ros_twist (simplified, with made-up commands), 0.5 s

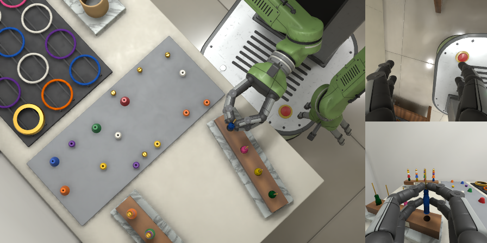R 377 19 895, 100 -5 0, -5 -100 0, 1, tips 18 -9 145, 18 8 145, -18 13 146, -18 -13 146. L 140 239 393, -2 20 -98, 0 -98 -20, 126, tips 18 74 147, 18 -74 147, -18 -74 147, -18 74 147. Base. Camera 589 38 2146, -11 -9 -99, -59 81 0

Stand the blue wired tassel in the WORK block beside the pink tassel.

right_twist: {linear: {x: -0.003, y: -0.002, z: -0.021}, angular: {x: 0.01, y: -0.02, z: -0.01}}
right_gripper: {position: 0.000}
right_thumb: {thumb_x: 0.000, thumb_y: 0.000, thumb_z: 0.000}
right_index: {index_x: 0.000, index_y: 0.000, index_z: 0.000}
right_middle: {middle_x: 0.000, middle_y: 0.000, middle_z: 0.000}
right_ring: {ring_x: 0.000, ring_y: 0.000, ring_z: 0.000}
left_twist: {linear: {x: 0.000, y: 0.000, z: 0.000}, angular: {x: 0.00, y: 0.00, z: 0.00}}
left_gripper: {position: 0.126}
left_thumb: {thumb_x: 0.000, thumb_y: 0.000, thumb_z: 0.000}
left_index: {index_x: 0.000, index_y: 0.000, index_z: 0.000}
left_middle: {middle_x: 0.000, middle_y: 0.000, middle_z: 0.000}
left_ring: {ring_x: 0.000, ring_y: 0.000, ring_z: 0.000}
cmd_vel: {linear: {x: 0.000, y: 0.000}, angular: {z: 0.000}}
